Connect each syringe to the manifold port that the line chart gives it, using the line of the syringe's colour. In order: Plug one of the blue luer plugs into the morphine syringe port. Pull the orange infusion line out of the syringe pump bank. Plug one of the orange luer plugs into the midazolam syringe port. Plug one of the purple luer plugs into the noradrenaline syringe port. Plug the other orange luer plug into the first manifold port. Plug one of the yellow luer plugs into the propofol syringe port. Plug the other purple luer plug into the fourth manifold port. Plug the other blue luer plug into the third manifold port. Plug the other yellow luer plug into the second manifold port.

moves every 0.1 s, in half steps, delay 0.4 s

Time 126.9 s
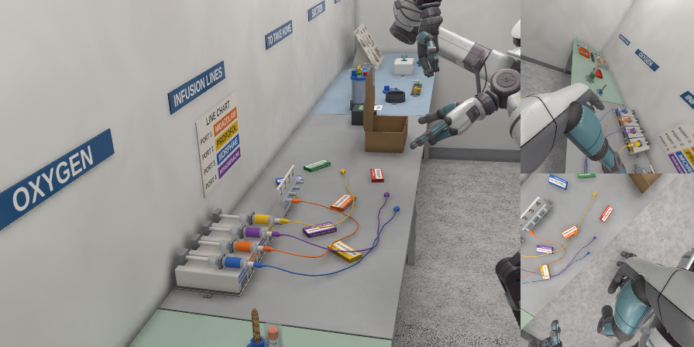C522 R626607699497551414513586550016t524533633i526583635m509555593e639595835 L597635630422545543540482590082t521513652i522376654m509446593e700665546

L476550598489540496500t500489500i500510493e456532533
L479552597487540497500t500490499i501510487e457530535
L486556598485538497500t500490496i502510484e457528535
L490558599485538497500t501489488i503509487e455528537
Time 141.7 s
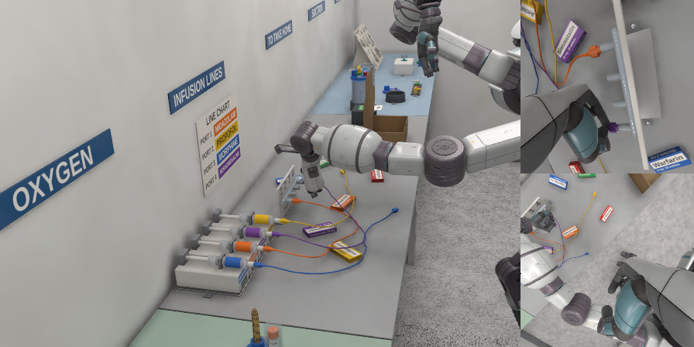C522 R626607699497551414513586550016t524533633i526583635m509555593e639595835 L530709728507554584477419554000t519453633i528435636m509444579e620662641

hold
L502498500
hold
hold
hold
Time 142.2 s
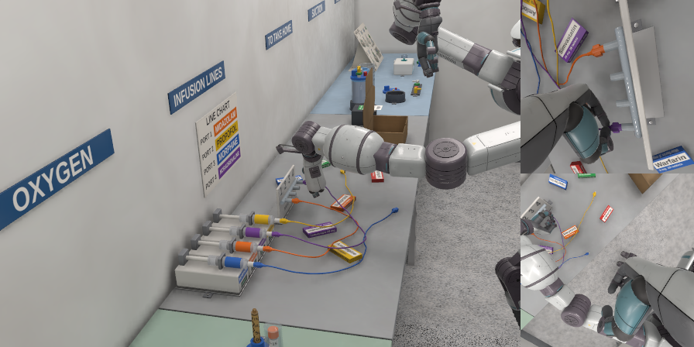C522 R626607699497551414513586550016t524533633i526583635m509555593e639595835 L531709727507554584477419554000t523455634i528436635m509444579e621663639

L501500498t502492496i501505497
Lt502494497i501502498m500501502
Lt501500498i499495499m500502508
Lt501505499i498489500m500500510
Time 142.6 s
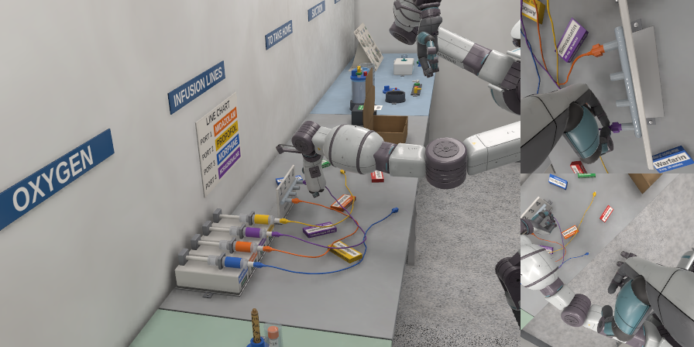C522 R626607699497551414513586550016t524533633i526583635m509555593e639595835 L531709727507554584477419554000t523455634i528436635m509444579e621663639

Lt501506500i498488501m500500508
Lt501506500m500500503
Lt500502500m500500503
Lm500500503
Lm500500504
Lm500500502
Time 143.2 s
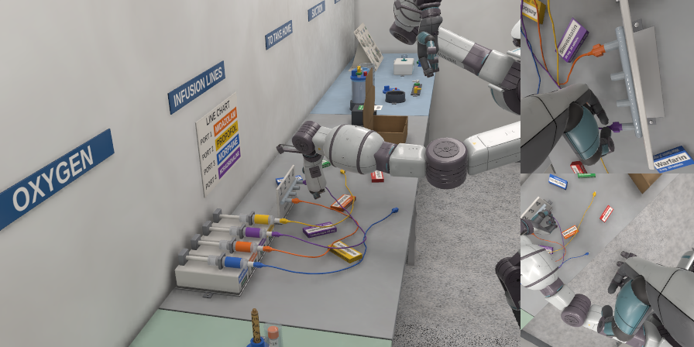C522 R626607699497551414513586550016t524533633i526583635m509555593e639595835 L532709727507554584477419554002t524458633i527426635m509445588e621663639

hold
L504494489
L509486475
L514480462499502502500
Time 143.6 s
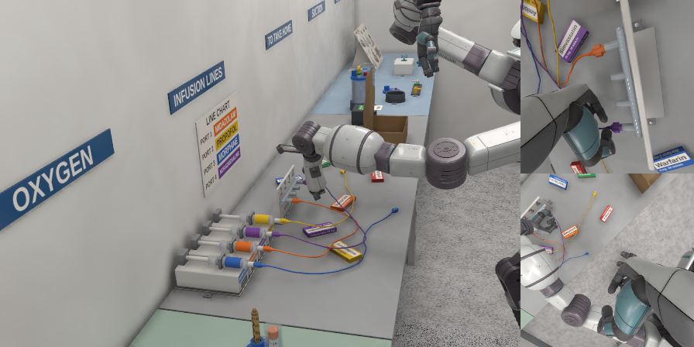C522 R626607699497551414513586550016t524533633i526583635m509555593e639595835 L532709727507554584477419554006t524460633i526423636m509445591e621663638

L519476457497506507500
L523478458492514518500
L529484465484522530500
L536490471482524539500e521488423
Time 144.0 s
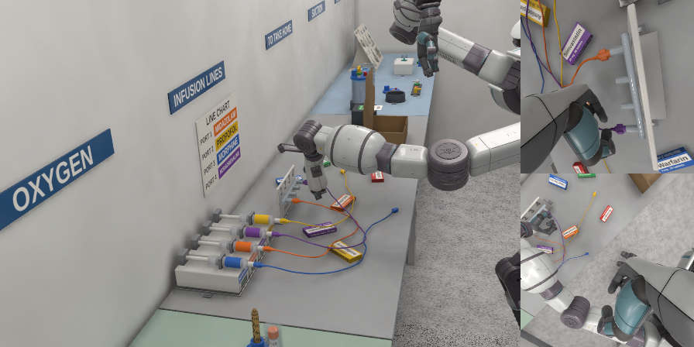C522 R626607699497551414513586550016t524533633i526583635m509555593e639595835 L532708725506554584477419554006t524460633i526423636m509445593e621663635

L542496476485526540500e529492419
L544500477489526540500e531498423
L545500479491526539500
L546502477493528539500
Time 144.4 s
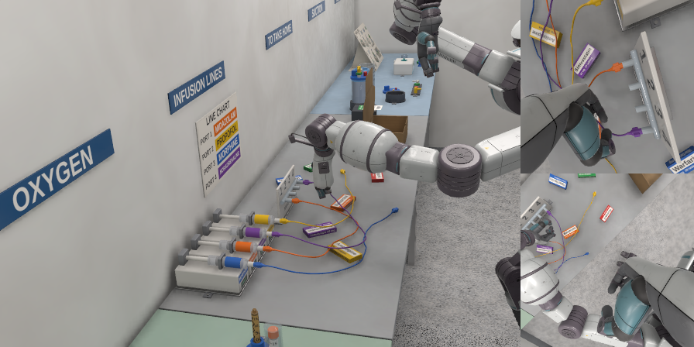C522 R626607699497551414513586550016t524533633i526583635m509555593e639595835 L537704715507561579494421561006t524460633i526423636m509445593e625662622

L546502477493530539500
L546502479494530536500
L545502479494532536500e546506434
L544504477496534536500e550506433
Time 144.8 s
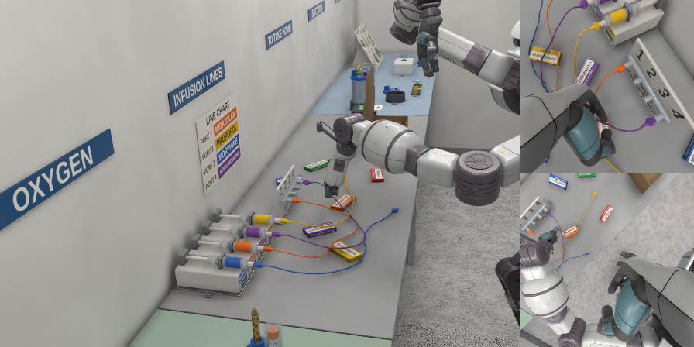C522 R626607699497551414513586550016t524533633i526583635m509555593e639595835 L547704709500570571534433566006t524460633i526423636m509445593e631661605

L544504477496536534500e551508437
L544504477495536532500e552508441
L542502478495536532500e554506442
L542502478495538530500e555504444
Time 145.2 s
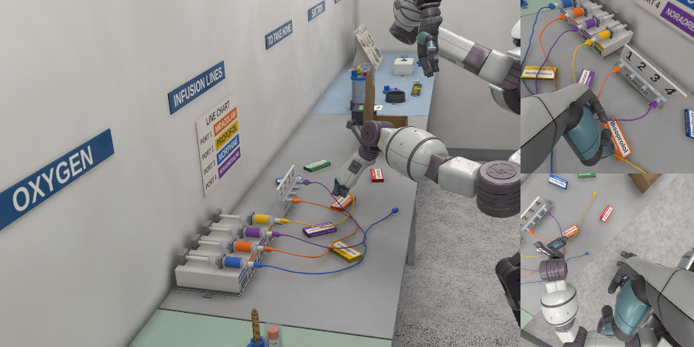C522 R626607699497551414513586550016t524533633i526583635m509555593e639595835 L557705705497574568566451557006t524460633i526423636m509445593e641663590

L542504478495538530500e554502449
L540504478494540528500
L540502478491540525500
L538500479491542523500
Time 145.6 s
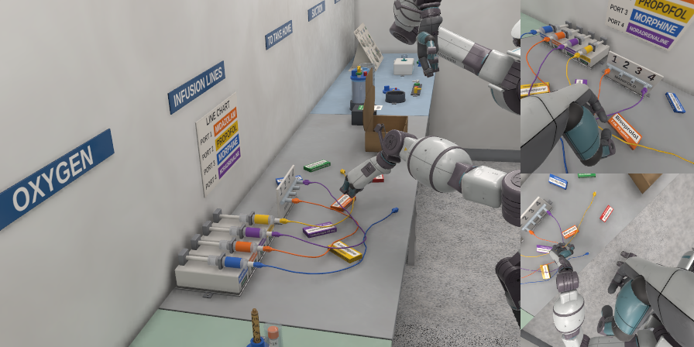C522 R626607699497551414513586550016t524533633i526583635m509555593e639595835 L567706700497576565589473536006t524460633i526423636m509445593e652664576

L539502481488542521500
L537504481486542520500e527468473
L535506484483544516500
L532510486480544513500
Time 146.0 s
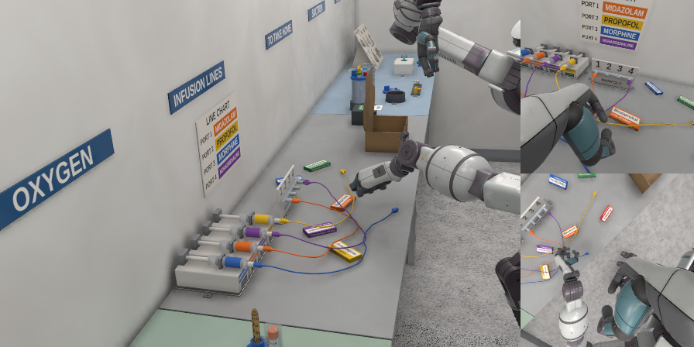C522 R626607699497551414513586550016t524533633i526583635m509555593e639595835 L576707695500580560599494508006t524460633i526423636m509445593e663663566

L528514487478542511500
L524520490475542508500
L519524495473540506500
L512526499475536506500e472478519
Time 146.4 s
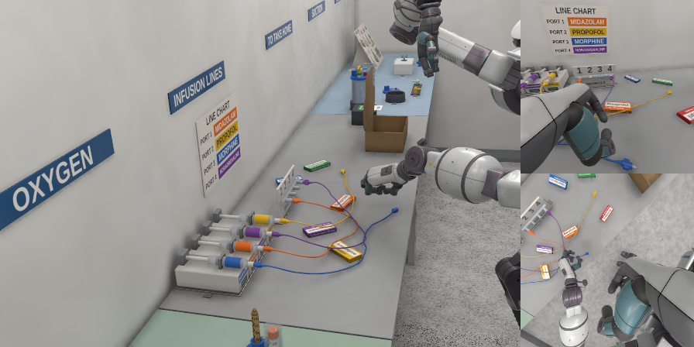C522 R626607699497551414513586550016t524533633i526583635m509555593e639595835 L584708690506587549597507475006t524460633i526423636m509445593e669657560

L506526501476530503500e468478522
L501524504482520502500
L501526504488512501500
L500518500
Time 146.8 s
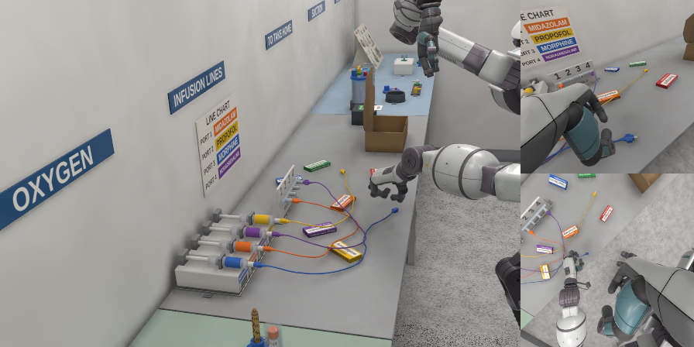C522 R626607699497551414513586550016t524533633i526583635m509555593e639595835 L589712688512594531586506449006t524460633i526423636m509445593e667652560

hold
hold
L500500500
hold
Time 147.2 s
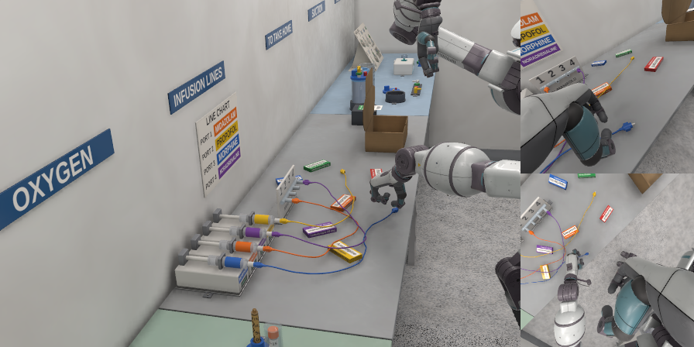C522 R626607699497551414513586550016t524533633i526583635m509555593e639595835 L590718688514598515576500435006t524460633i526423636m509445593e662649564

hold
hold
L498500500
hold
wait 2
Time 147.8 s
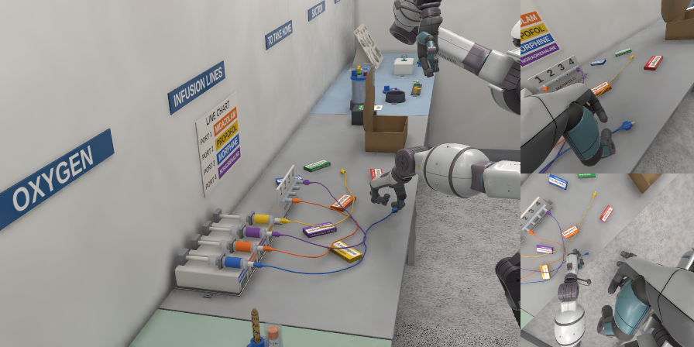C522 R626607699497551414513586550016t524533633i526583635m509555593e639595835 L590719687514598515576500435006t524460633i526423636m509445593e662650564

L500500502e496484501
Le492462502
Le491454504
Le493458504
Le491454506
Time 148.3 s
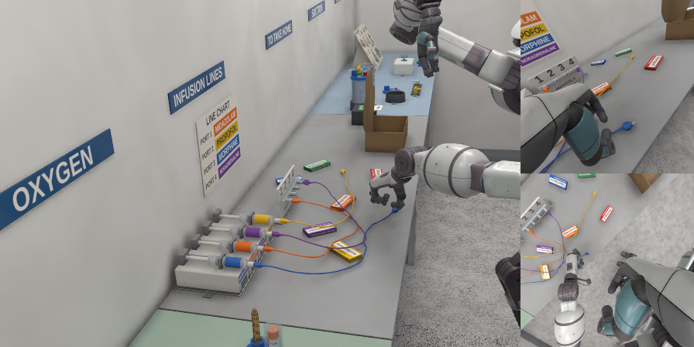C522 R626607699497551414513586550016t524533633i526583635m509555593e639595835 L590719687514598515576500435006t524460633i526423636m509445593e662650564

Le490452509
L500500500e492466508
Le495486505
hold
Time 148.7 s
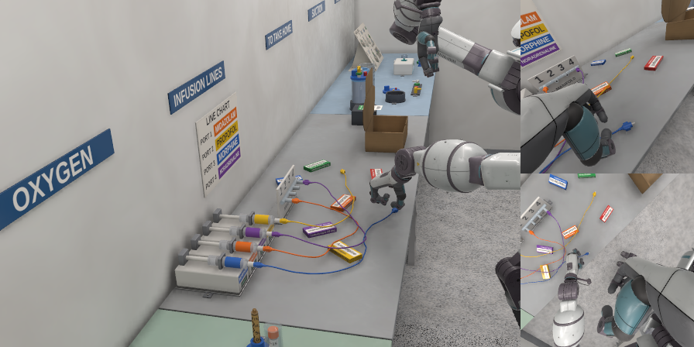C522 R626607699497551414513586550016t524533633i526583635m509555593e639595835 L590719688514598515576500435006t524460633i526423636m509445593e660641565

hold
L502500501
L505506505
L509516510500502500500
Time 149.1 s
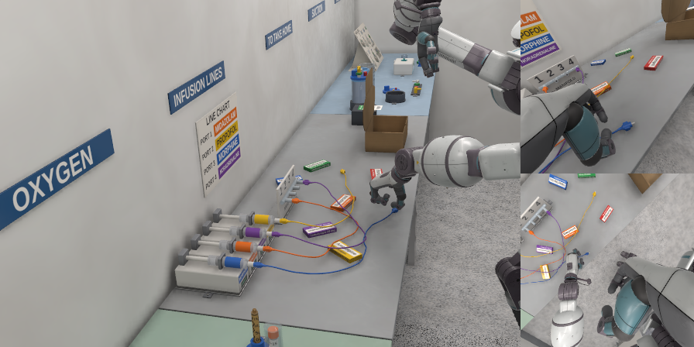C522 R626607699497551414513586550016t524533633i526583635m509555593e639595835 L590719687514598515576500435006t524460633i526423636m509445593e658634567

L512532516500504500500
L515542519500506500500
L509536514
L504520507
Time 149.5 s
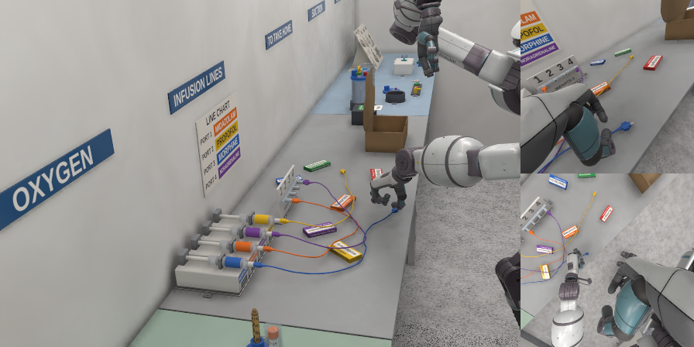C522 R626607699497551414513586550016t524533633i526583635m509555593e639595835 L591720688514598515576500435006t524460633i526423636m509445593e658635567

L500512502
L502510500e500502500
L500508500e500500500
L498504500
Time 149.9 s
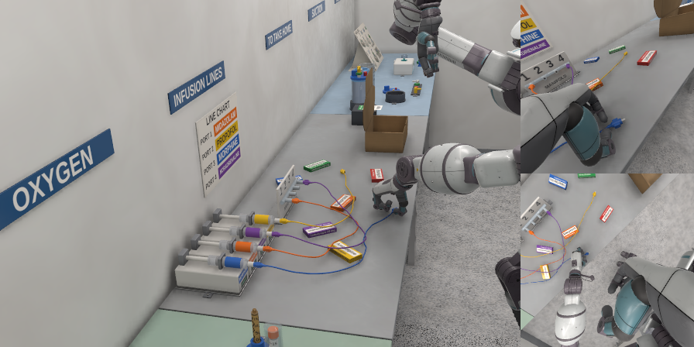C522 R626607699497551414513586550016t524533633i526583635m509555593e639595835 L593727691514598515574499432006t524460633i526423636m509445593e656639569

L500504500i500501500
hold
hold
Lt500498501i500503500
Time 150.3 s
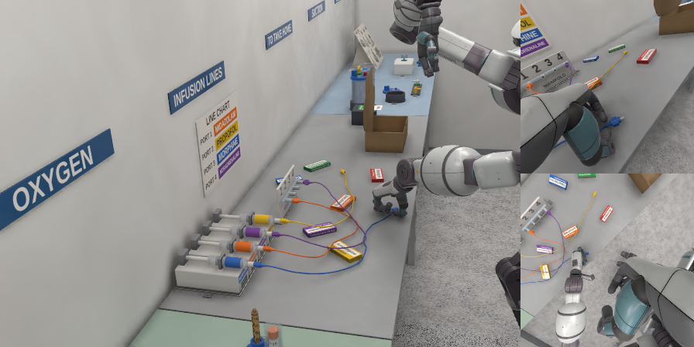C522 R626606699497551414513586550016t524533633i526583635m509555593e639595835 L593729691514598515574500432006t524460633i526423636m509445593e656640569

Lt500496500i501505500
Li501505500
Lt500497500i501505500
Lt500498501i500505500
Lt500498501i500505500
Lt500497501i500505500
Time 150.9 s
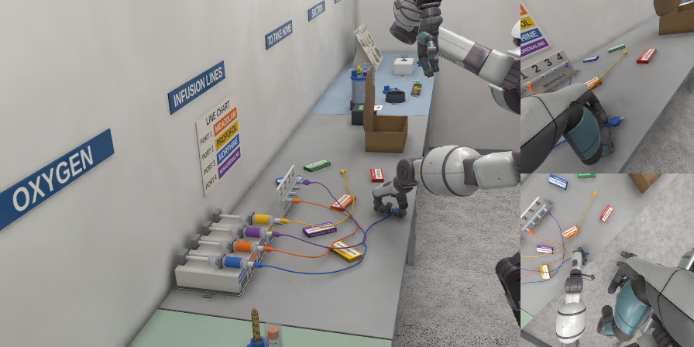C522 R626607699497551414513586550016t524533633i526583635m509555593e639595835 L593729692514598515574500432001t524457633i527427635m509445593e656640569

Lt500497500i500499500
L498502500t500500499i500501499
Lt501498499i501504498m500500499
Lt500496498i501507497m500501496
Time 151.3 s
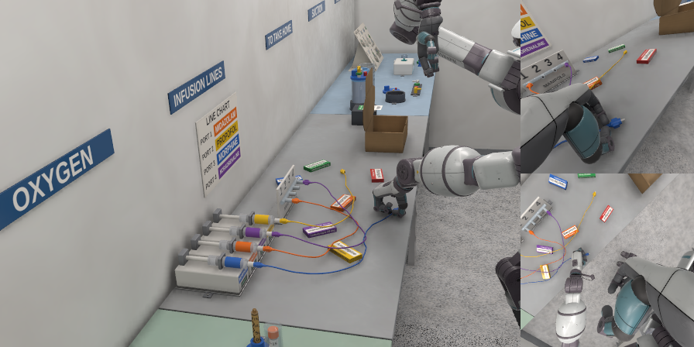C522 R626607699497551414513586550016t524533633i526583635m509555593e639595835 L593729692514598515574500432000t524455633i527432636m509445593e656640569

hold
Lt501495498m500500496
L500502498t501497499i501503498m500500496
Lt500498499i500503499m500500496
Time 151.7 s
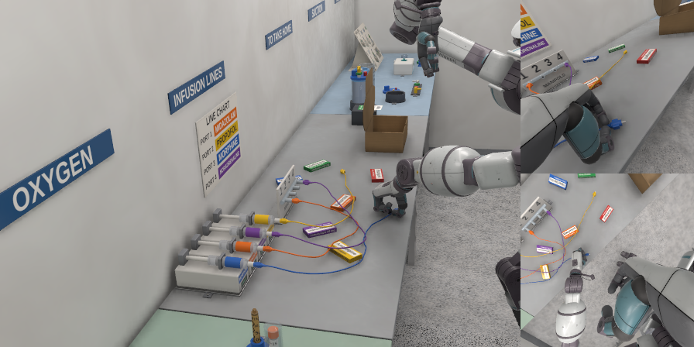C522 R626607699497551414513586550016t524533633i526583635m509555593e639595835 L593729692514598515574500432000t524454633i527433635m509445592e655640569

L500502500i500502499m500500496
Li500503499m500500496
Lm500499497
hold
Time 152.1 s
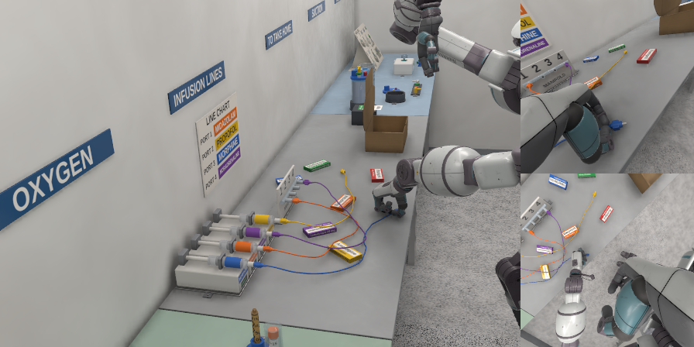C522 R626607699497551414513586550016t524533633i526583635m509555593e639595835 L593729691514598515574500432000t524454632i528434635m509446587e655640569

hold
L500484500m500500501
L500468498502498501500t501497499
L499454496511490502500i501504498
L500448490517478502500t500498500i500502499
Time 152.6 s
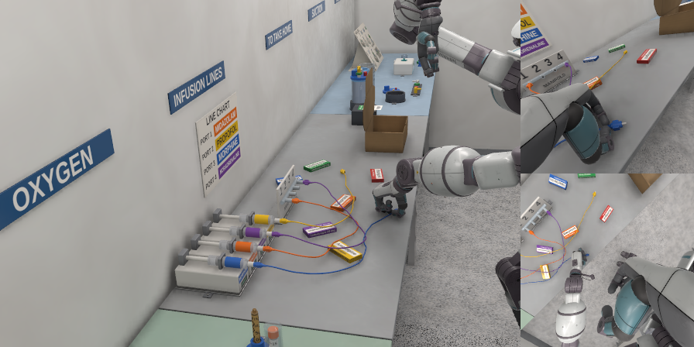C522 R626607699497551414513586550016t524533633i526583635m509555593e639595835 L593729692514598515574500432000t524454632i528434635m509445582e655640569

L494438481523468503500e554512457
L490432476527462502500t500497499e559516455
L485430469529458500500i501503498e562520457
L480430466528456498500t501496498i501504498m500500499e557518462
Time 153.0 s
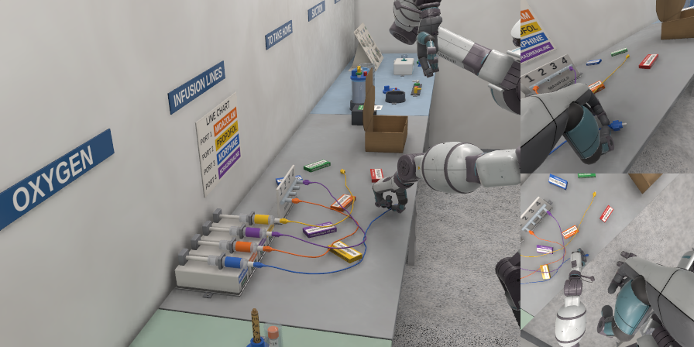C522 R626607699497551414513586550016t524533633i526583635m509555593e639595835 L593725691513598517575501434000t524454633i528434636m509445583e658639567

L477426462525456494500
L477424462522456491500
L474420461522454489500m500500501
L473420461519454485500e518484490
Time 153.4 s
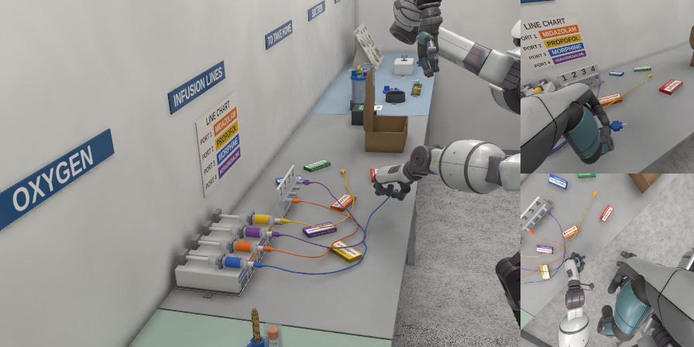C522 R626607699497551414513586550016t524533633i526583635m509555593e639595835 L590709687504592539591513460000t524454633i528434636m509445583e670642558

L471418462516456482500e505468497
L467414465513458478500m500500501e491462506
L457416475513458475500e471460517
L444420490512458473500e450452530
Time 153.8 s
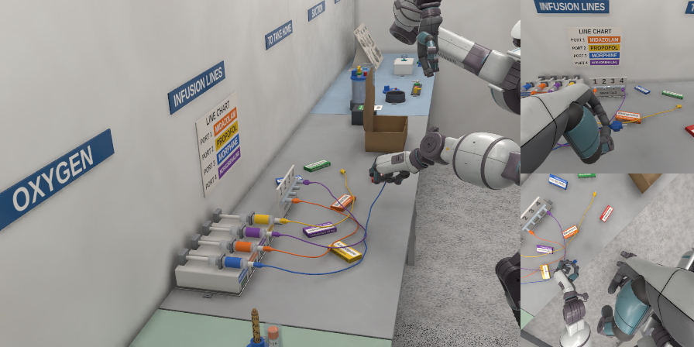C522 R626607699497551414513586550016t524533633i526583635m509555593e639595835 L584691680493583555599512495000t524454633i528434635m509445582e679643552

L430446518509460469500
L421470547509462469500
L422502569507462468500
L426522581506462466500e386482602
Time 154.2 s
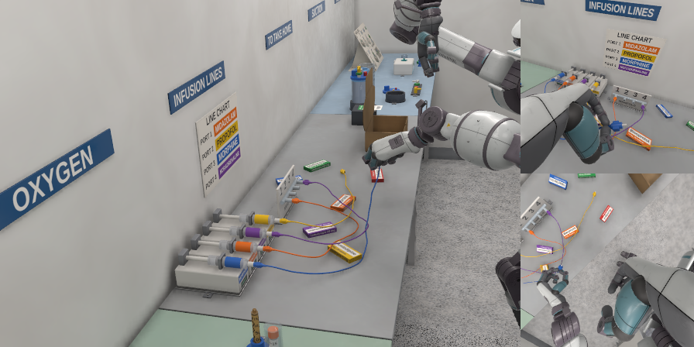C522 R626606699497551414513586550016t524533633i526583635m509555593e639595835 L577672672486578561596495529000t524454633i528434635m509445584e678636553

L434534585506464466500e394488609
L439544582506464464500e403496613
L444556577504466462500e415502612
L451570571503468460500
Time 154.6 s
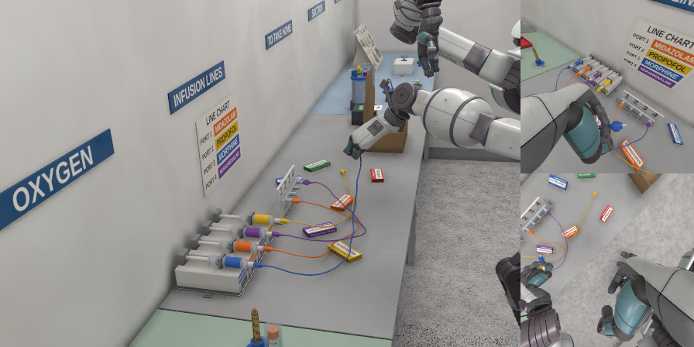C522 R626607699497551414513586550016t524533633i526583635m509555593e639595835 L561665680485576563579470554000t524454633i528434635m509445584e658630567

L462582558503468460500
L475596543503470460500
L486602528501472461500e465544572
L488602519501472461500e469544571
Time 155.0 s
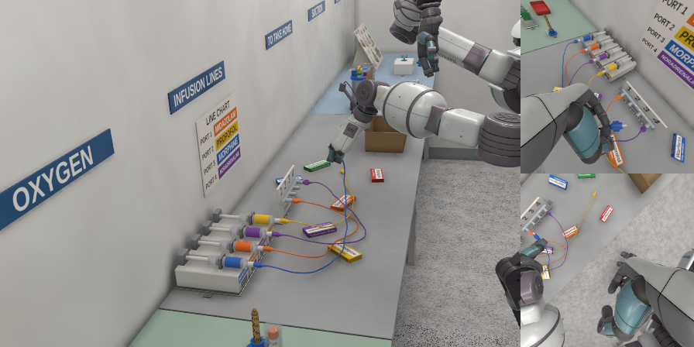C522 R626607699497551414513586550016t524533633i526583635m509555593e639595835 L548674697490576564551449570000t524454633i528434635m509445584e638629591

L475584518500476465500e469540579
L457560520498482474500
L455536521499490486500
L462518515
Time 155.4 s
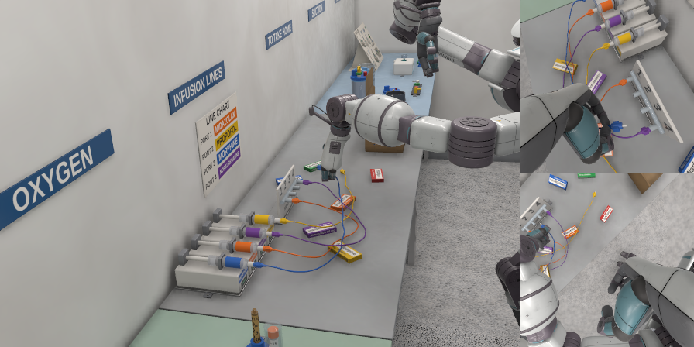C522 R626607699497551414513586550016t524533633i526583635m509555593e639595835 L542691707497577564520437575000t524454633i528434635m509445584e627637610

L479504507
hold
hold
L500500498m500500499
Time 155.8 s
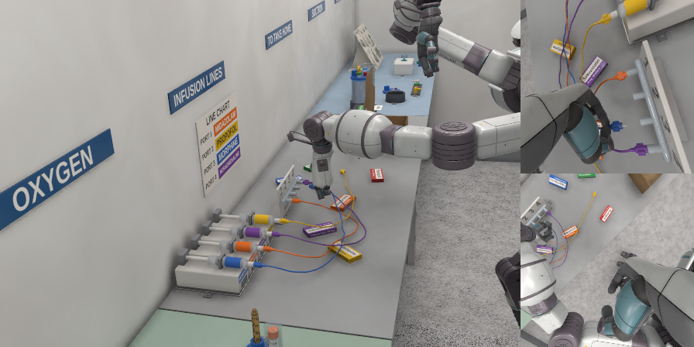C522 R626607699497551414513586550016t524533633i526583635m509555593e639595835 L535708712505576565492436576000t524454633i528434635m509445584e621645628

Lt500497499i500502499
hold
L498500500500500498500m500500501
L497500503497496495500
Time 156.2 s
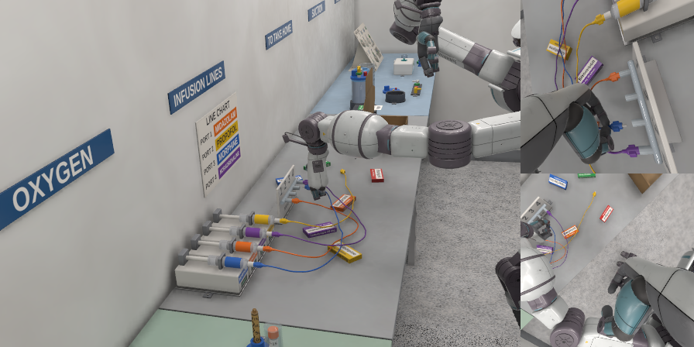C522 R626607699497551414513586550016t524533633i526583635m509555593e639595835 L532709712505576564492436576000t524454633i528434635m509445584e620645631

L497502505496494491500
L497502507498494490500
L495502505498496492500
L494502501
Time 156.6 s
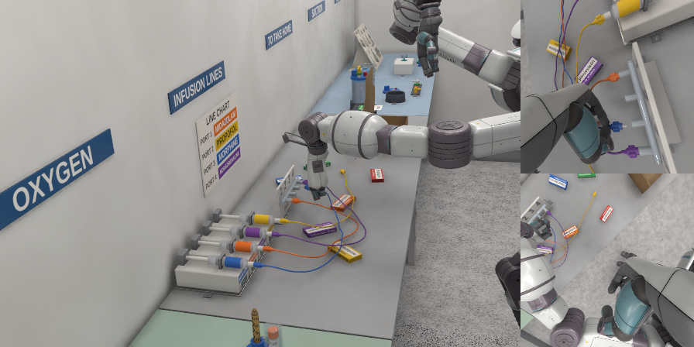C522 R626607699497551414513586550016t524533633i526583635m509555593e639595835 L532709712505576564492436576000t524454633i528434636m509445583e620645631

L496500501
hold
hold
hold
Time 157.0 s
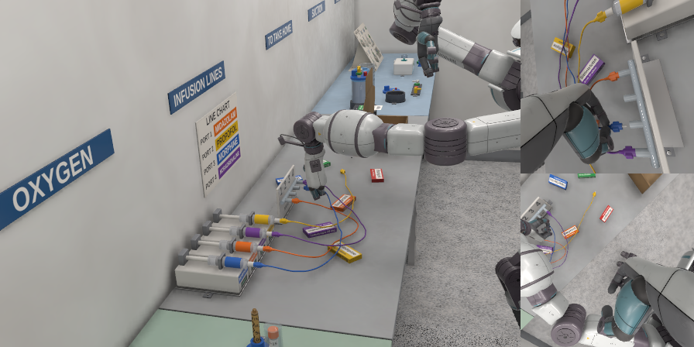C522 R626607699497551414513586550016t524533633i526583635m509555593e639595835 L531709713507577563484438577000t524454633i528434636m509445584e619645637

L498500500500498500500
L496498501500494498500
L492498502
L490500502
L491502504
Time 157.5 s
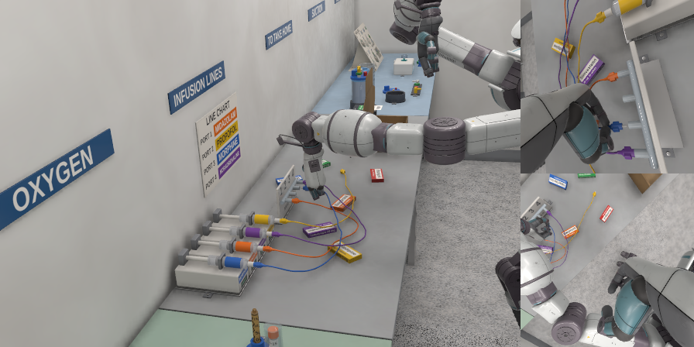C522 R626607699497551414513586550016t524533633i526583635m509555593e639595835 L531709713508577563484439577000t524454633i528434636m509445584e619645638

L489502505i501503498
Lt502497499i501504498m500500499
Lt503496499m500500498
Li500505498m500500497
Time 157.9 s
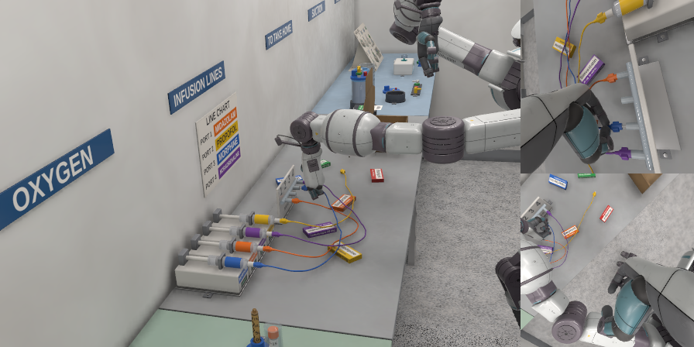C522 R626607699497551414513586550016t524533633i526583635m509555593e639595835 L529709714507577563482439577000t523454633i528434636m509445584e618645641

Lt503495498m500499497
Li501506497m500499497
L490500500500504500500
L484500500500508500500
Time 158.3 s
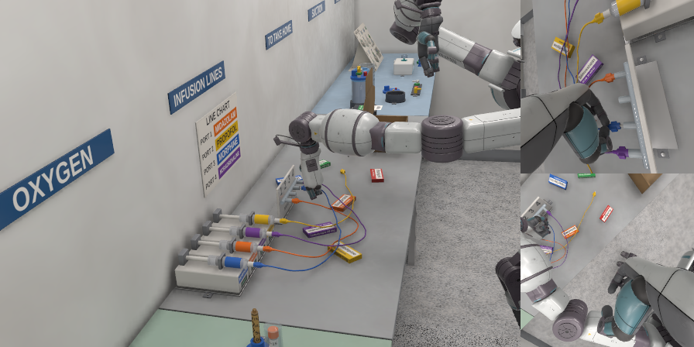C522 R626607699497551414513586550016t524533633i526583635m509555593e639595835 L528709714507577563482439577000t521453633i528434635m509445583e618645643

L482502500504508501500
L482504500512508499500
L479506499518506496500
L480504501521502493500
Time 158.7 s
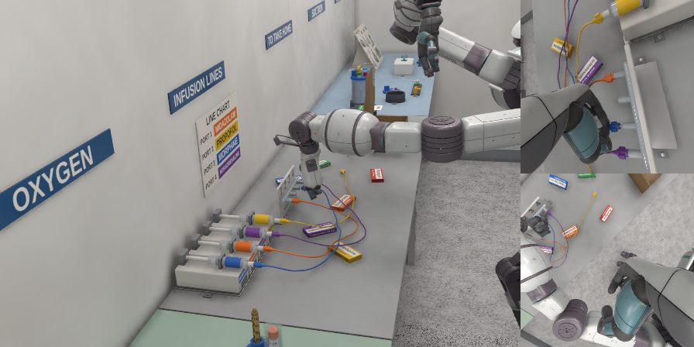C522 R626607699497551414513586550016t524533633i526583635m509555593e639595835 L528709714508577563483439577000t520453633i528435635m509444579e618645643

L481504505523500493500
L481504505525500494500
L479504507523500495500
L479504507519498495500
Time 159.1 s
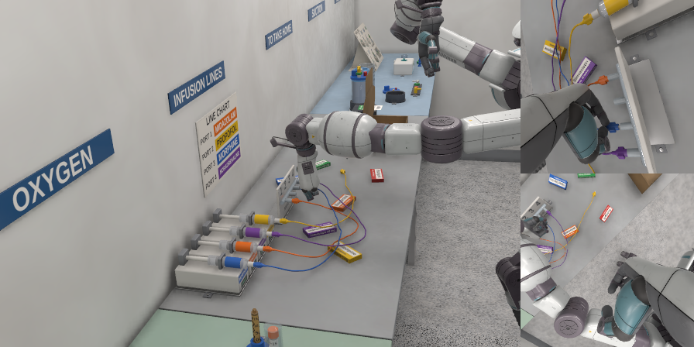C522 R627606699497551414513586550016t524533633i526583635m509555593e639595835 L526709714512572568486433573000t517452632i528434636m509444579e618647645

L485502508512500497500
L491502506e499492504
L499500504
L505498503
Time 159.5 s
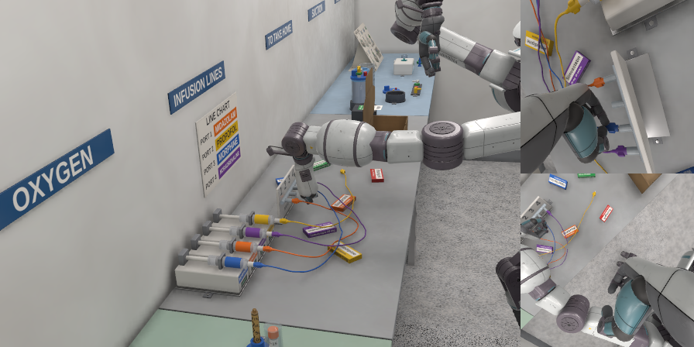C522 R627606699497551414513586550016t524533633i526583635m509555593e639595835 L526709713516559579482423561000t517451632i527433636m509444579e618652645

L506500501
L508500500
hold
hold
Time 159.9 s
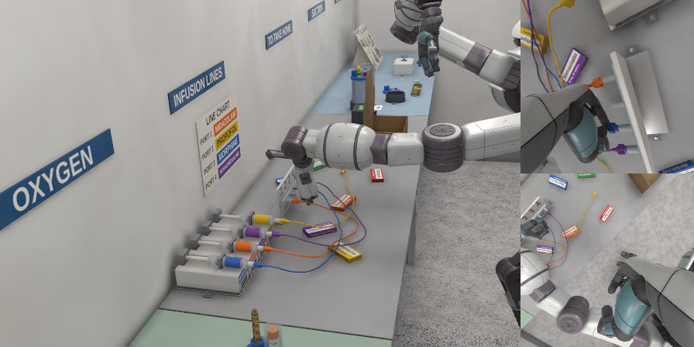C522 R626606699497551414513586550016t524533633i526583635m509555593e639595835 L526709714517555582481420557000t517451632i528433635m509444579e619652642

L500500498t504496499i500503499m500501501
Lt504497499m500501502
Lm500501503
Lm500500503
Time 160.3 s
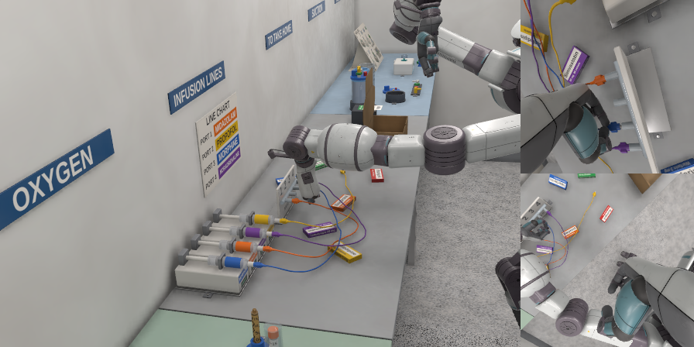C522 R626607699497551414513586550016t524533633i526583635m509555593e639595835 L528709714517555582481420557000t520454633i528435635m509444579e619652639

L500500498
hold
hold
hold
